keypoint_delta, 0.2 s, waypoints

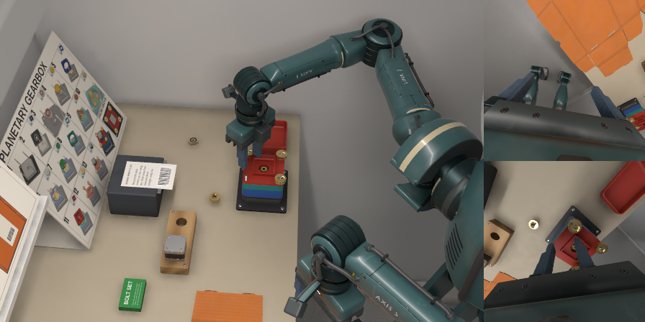R 42 1158 1130, 1 100 0, 67 -1 74, 37. L 153 1021 627, 0 100 0, -54 0 84, 110. Base. Camera 1268, 2 72 69, 100 -2 0

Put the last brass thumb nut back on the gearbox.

R467517484523500489478500514 L500500500 B500500500
